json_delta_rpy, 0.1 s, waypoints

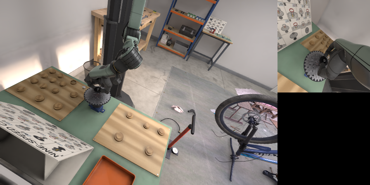R 440 -313 148, 0 0 -100, -68 -73 0, 17, tips 23 31 129, 23 81 131, 8 54 76, -14 51 68. Base. Camera 900 -448 637, -56 48 -68, 43 87 26

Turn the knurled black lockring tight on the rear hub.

{"arm": {"position": {"x": 0.2, "y": 0.0, "z": -0.1}, "rotation": {"roll": -0.1, "pitch": 0.3, "yaw": 0.9}, "grip": 0.02, "thumb": {"thumb_x": 0.5, "thumb_y": 4.9, "thumb_z": -1.6}, "index": {"index_x": 1.0, "index_y": -6.1, "index_z": -2.1}, "middle": {"middle_x": 0.0, "middle_y": 0.0, "middle_z": -1.0}, "ring": {"ring_x": 0.0, "ring_y": 0.0, "ring_z": -0.1}}, "base": {"forward": 0.3, "left": 0.1, "turn_left": 0.1}}
